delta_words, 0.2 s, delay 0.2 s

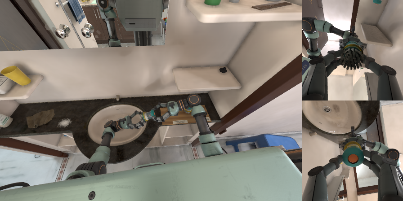R 19 565 303, -92 36 -13, 10 -10 -99, 44, tips 0 -31 145, 12 31 147, -12 30 146. L -53 594 292, 92 -38 12, -8 13 99, 39, tips 0 28 145, 12 -28 146, -12 -28 146. Base. Camera 1604, 0 82 58, 100 0 0

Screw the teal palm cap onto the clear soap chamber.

R down 1 tipnear 33 cw 13 tipright 5 close 15t500525491i500479494m500480494 L left 1 up 1 tipaway 33 ccw 13 tipleft 4 close 15t500475491i500520494m500519495 B500500500
